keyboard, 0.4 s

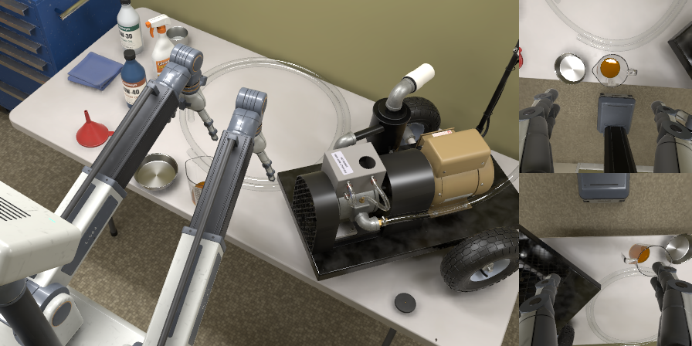R 11 1217 984, -2 100 2, -88 -3 48, 126, tips 0 -75 146, 12 74 147, -12 74 147. L -148 1200 1109, 0 100 0, 87 0 -49, 126, tips 0 75 145, 12 -74 147, -12 -74 147. Camera 1554, 3 79 62, 100 -4 0

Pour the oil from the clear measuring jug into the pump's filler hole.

R> a15 f35 s54 i9 e3 j11 L> a71 f1 w19 k1 q7
